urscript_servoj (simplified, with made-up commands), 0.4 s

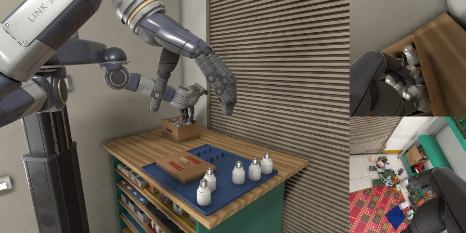R joints 67 94 -48 94 80 -98 23, 482 -343 435, 0 0 -100, 100 0 0, 96, tips 15 -12 123, 21 106 124, 4 106 125, -13 107 122, -28 104 102. L joints 33 69 76 47 -100 -67 74, 302 741 113, 5 8 -100, 79 -61 -1, 19, tips 15 -29 124, 24 -63 125, 6 -64 126, -10 -43 56, -22 -42 51. Torso joints 670. Base. Camera 540 -701 510, -22 94 -25, 98 21 -4
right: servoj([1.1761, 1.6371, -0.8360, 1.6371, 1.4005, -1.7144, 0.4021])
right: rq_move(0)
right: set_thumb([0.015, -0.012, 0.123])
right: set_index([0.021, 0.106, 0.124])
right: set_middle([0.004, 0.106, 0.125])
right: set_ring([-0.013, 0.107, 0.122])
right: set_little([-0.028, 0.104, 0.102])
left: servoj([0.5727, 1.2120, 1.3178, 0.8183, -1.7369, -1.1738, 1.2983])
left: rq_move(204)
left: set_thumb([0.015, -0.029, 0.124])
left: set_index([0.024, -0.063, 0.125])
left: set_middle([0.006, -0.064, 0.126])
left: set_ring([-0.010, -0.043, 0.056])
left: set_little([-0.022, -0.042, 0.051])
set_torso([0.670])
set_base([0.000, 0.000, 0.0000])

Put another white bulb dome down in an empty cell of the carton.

right: servoj([1.1756, 1.6387, -0.8352, 1.6352, 1.4013, -1.7153, 0.4016])
left: servoj([0.5650, 1.1710, 1.3348, 0.8234, -1.7173, -1.1220, 1.3281])
left: rq_move(242)
left: set_thumb([0.015, -0.031, 0.124])
left: set_index([0.024, -0.061, 0.125])
left: set_middle([0.006, -0.062, 0.125])
left: set_ring([-0.011, -0.042, 0.057])
left: set_little([-0.021, -0.041, 0.052])
set_base([0.000, 0.000, -0.0003])
